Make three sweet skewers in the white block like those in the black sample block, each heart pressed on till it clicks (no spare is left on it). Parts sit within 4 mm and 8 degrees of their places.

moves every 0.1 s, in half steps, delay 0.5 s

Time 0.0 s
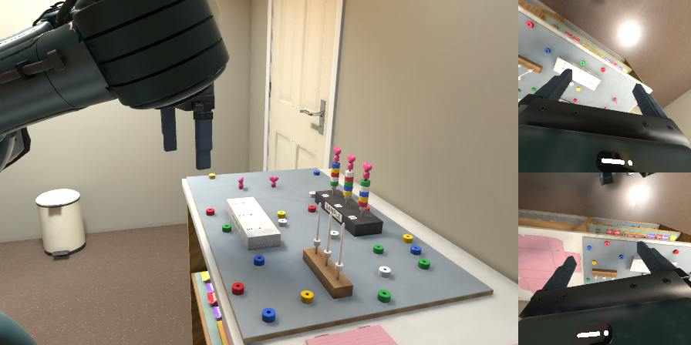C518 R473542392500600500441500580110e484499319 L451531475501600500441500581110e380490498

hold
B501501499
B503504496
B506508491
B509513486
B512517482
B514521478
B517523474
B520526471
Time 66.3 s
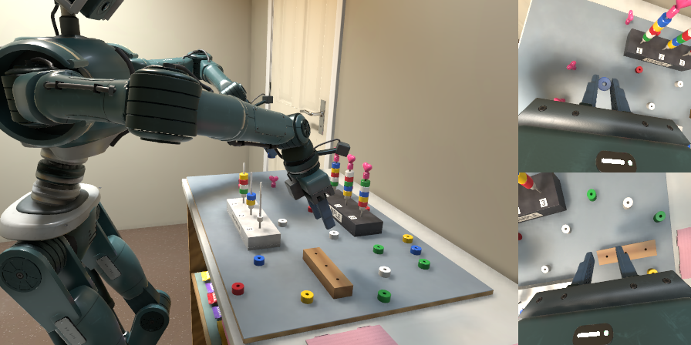C518 R542589428540591514531501405040e472520366 L510574522555581518531500405022e452514580

R550542442 L452494434e537488433
R529540464 L468516459e526512452
R515526486 L484520481e513514475
R505510496 L496510495
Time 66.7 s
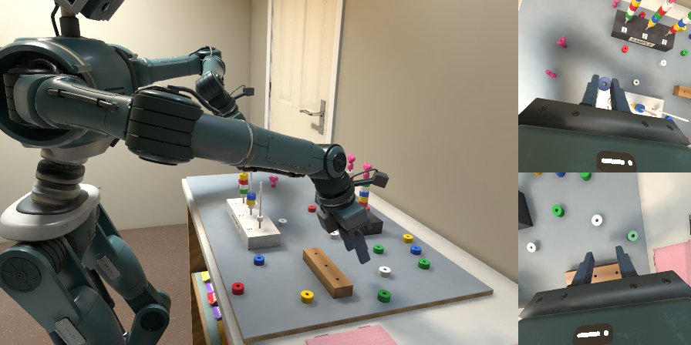C518 R557598411540591513531500405040e473526367 L496567503555582518531500405022e462510567

R500502500
L500500500
hold
L508502503
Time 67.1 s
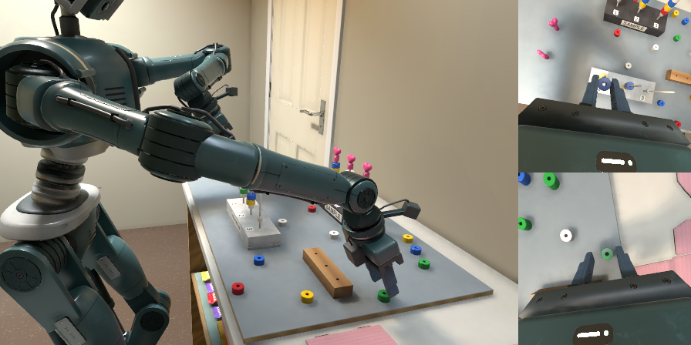C518 R565606403540591514531500405040e475533371 L489568493555582518531500405022e468510556

L521502505
L526504509
L522506507
L514508505
L504508501
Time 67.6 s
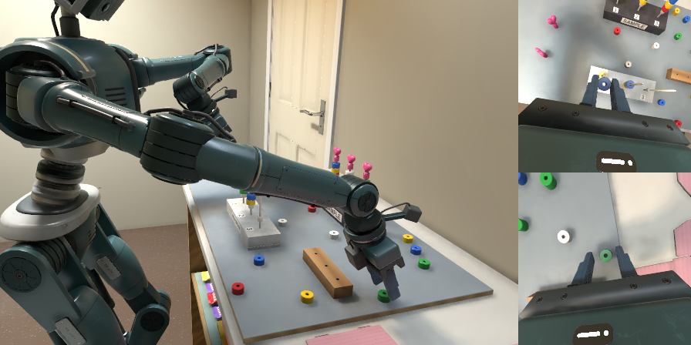C518 R565606402540591513531500405040e475533372 L489568493555582518531500405022e468510556

L500512500
L500516500
R500504500 L500524500
R500512500 L500534500
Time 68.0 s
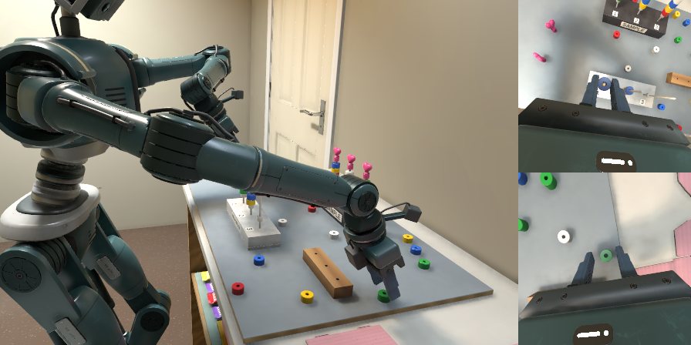C518 R565606403540591513531500405040e475533372 L494569494555582518531500405022e467511558

R500516500 L500532500
R502516501 L500522500
R500510500 L498512499
hold
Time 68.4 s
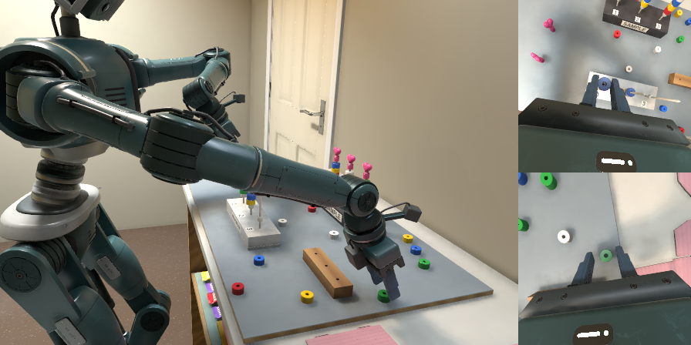C518 R565606403540591513531500405040e475533372 L494572494555582518531500405022e468513558

L500500500
R500502500500500500480 L500500500500500500518
hold
hold
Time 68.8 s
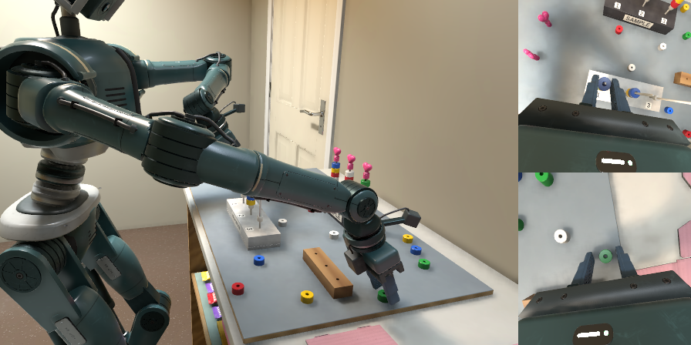C518 R565610403540591513531500405040e476535373 L494579494555582518531500405022e469517557

hold
hold
hold
R498480503 L502480501500500500509
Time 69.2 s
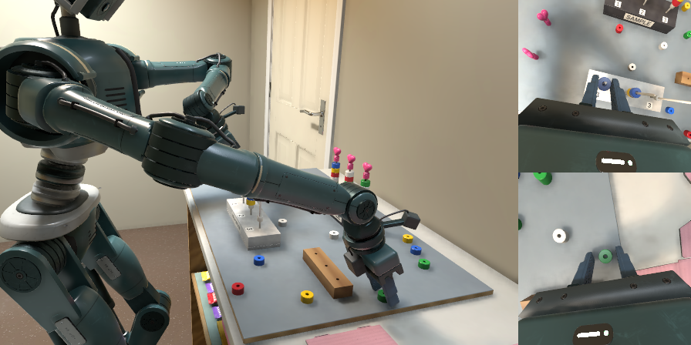C518 R565610403540591513531500405031e476535373 L494579494555582518531500405030e469517557

R490458510 L500458503
R470444530 L498442516500506503500e482460524
R451440553 L497440530499512504500
R438442566 L496476552498516506500
R433452570 L496518569497518508500
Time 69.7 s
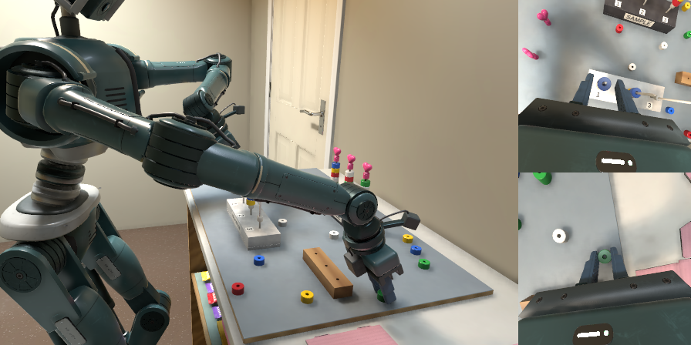C518 R565610403540591513531500405022e475534372 L494579494554582518531500405041e468516557

R434456573e493464492 L495546581497522510500
R434456573e498462499 L493554584499526512500
R432456572e502472504 L491556583499528512500
R431456573e502478504 L493556584499530512500
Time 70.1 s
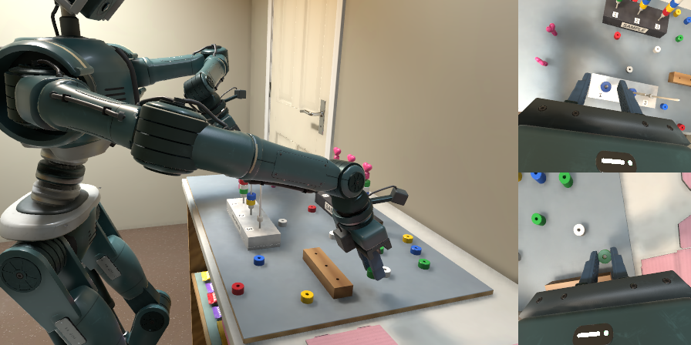C518 R557597411541590513531500405022e472525366 L494567499554583514525500403049e461510568

R434456573e508476513 L493558587500528513500
R434458573e512472521 L491558586502526511500
R433456574 L493558584501524508500
R431456573502500501500 L492556578501522508500
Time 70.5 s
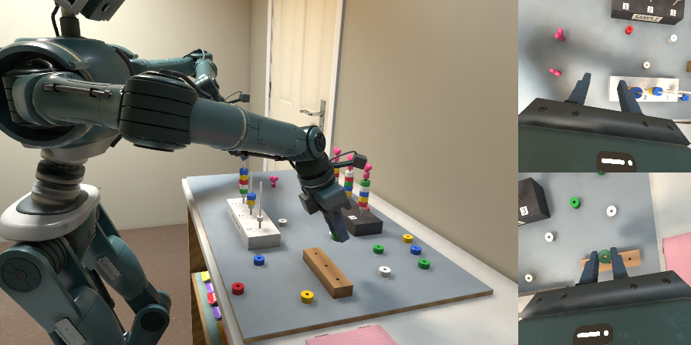C518 R541587426541590513531499405022e471518364 L492577517549587504508500400049e442516588

R432456572 L494550555501516506500
R432458572 L499540529502508504500
R434460573 L499522512
R434466573e520468560
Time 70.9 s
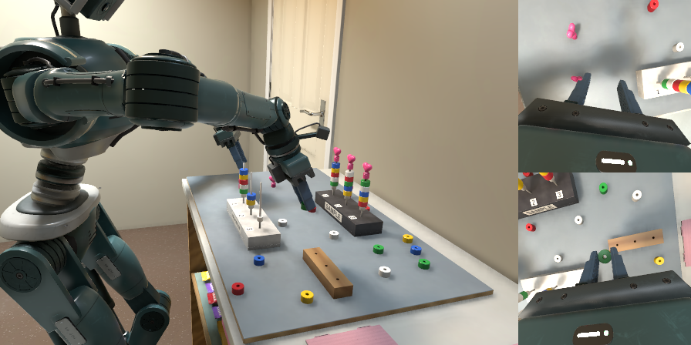C518 R526577442541590513531500405022e474512369 L490589536541591495487500401049e423521598

R433482570e521476563 L500500500
R438498564e520488564
R461518543e516504546
R481530523e510510527
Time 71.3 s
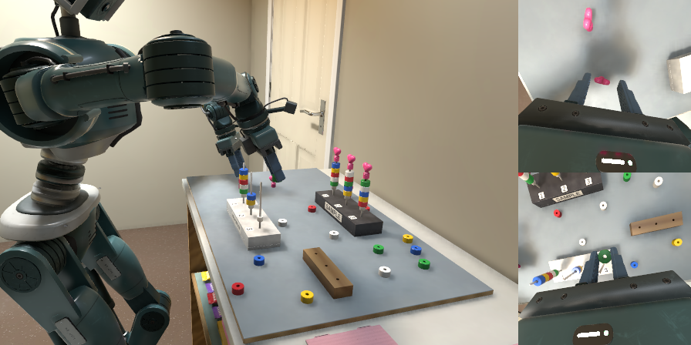C518 R510568458541590513531500405022e478506379 L489599546536593492477500403049e418523599

R492524507
hold
R500500500
hold
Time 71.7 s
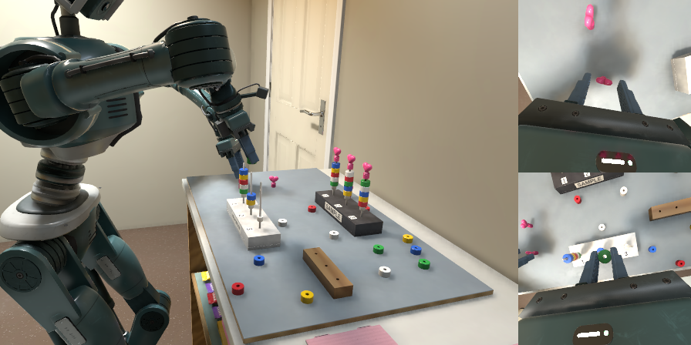C518 R496565472540591513531500405022e482503392 L489600546536593492477500403049e418523599

R502500501
R510502503
R518504503
R519506504
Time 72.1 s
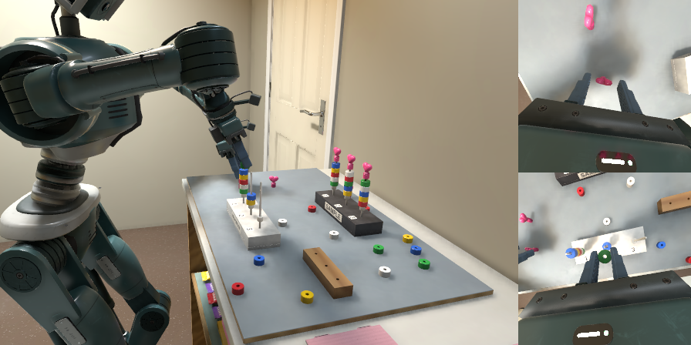C518 R495569474540591513531500405022e483504394 L489600546536593492477500403049e418523599

R515508503
R509508502
R503510500
R498514499
R497522500
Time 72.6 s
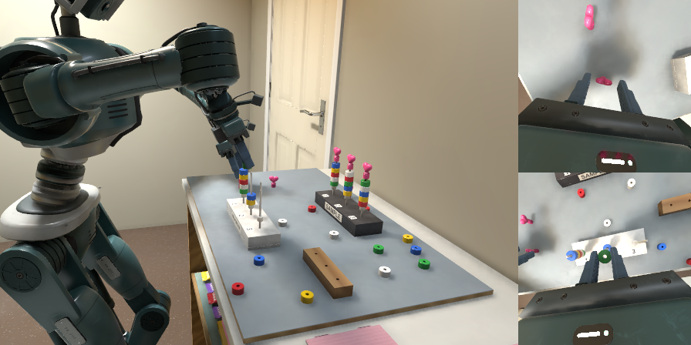C518 R497570475540591513531500405022e483505394 L489600546536593492477500403049e418523599

R500536503
R500548503
R502552501
R502548501
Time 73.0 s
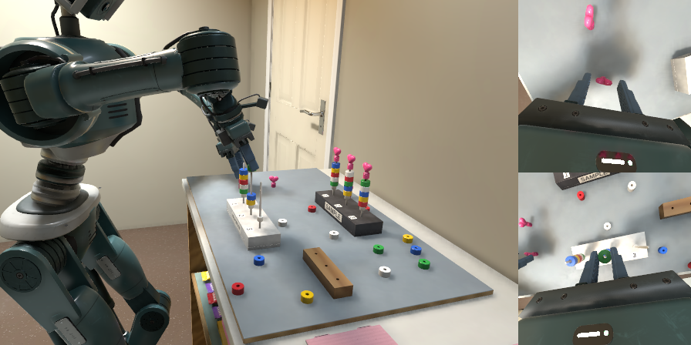C518 R499572475540591513531500405022e483507394 L489600546536593492477500403049e418523599

R502532501
R500518500500500500518
hold
R500502500
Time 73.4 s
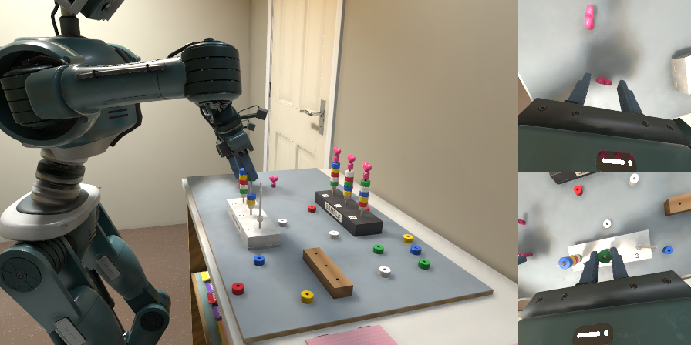C518 R499580475540591513531500405022e484513396 L489600546536593492477500403049e418523599

hold
hold
hold
R500480500
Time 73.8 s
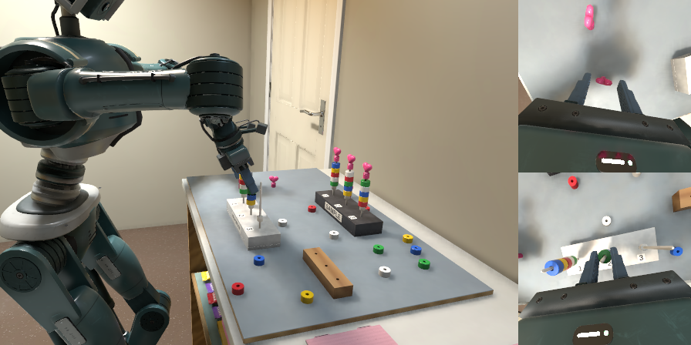C518 R499587475540591513531500405029e485516396 L489600546536593492477500403049e418523599

R500456497e495468496
R500430490e490452483
R500416480
R497438460
R495476439
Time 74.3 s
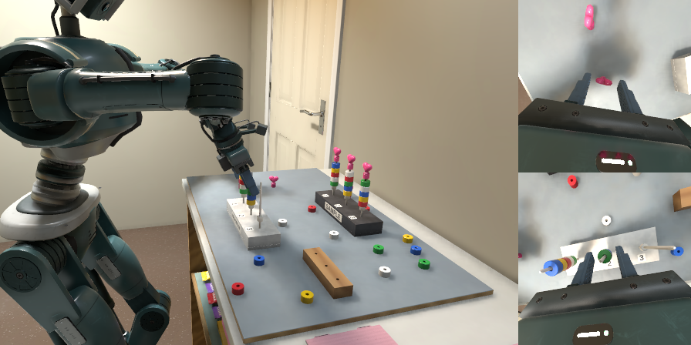C518 R499586475540591513531500405040e485515396 L489600546536593492477500403049e418523599

R494512421
R495536409
R493546405e458522412
R493546405
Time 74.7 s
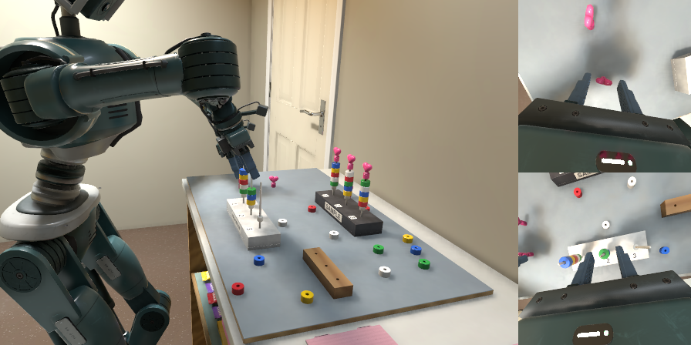C518 R499573473540591513531500405040e483507393 L489600546536593492477500403049e418523599

R493544405
R491546404
R491546404
R493544405e420524431
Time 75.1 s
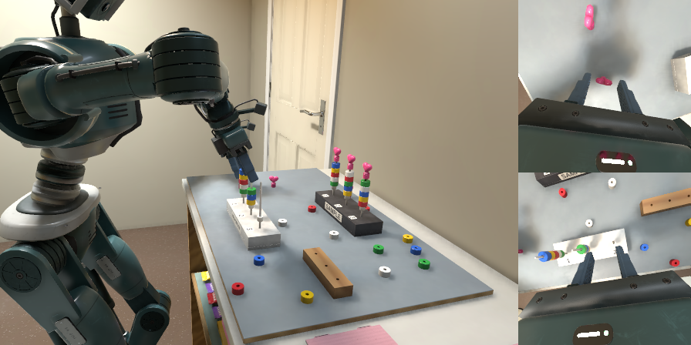C518 R498575454540591513531500405040e475509371 L489600546536593492477500403049e418523599

R493544405e415516437
R495546406
R493556418
R496564432
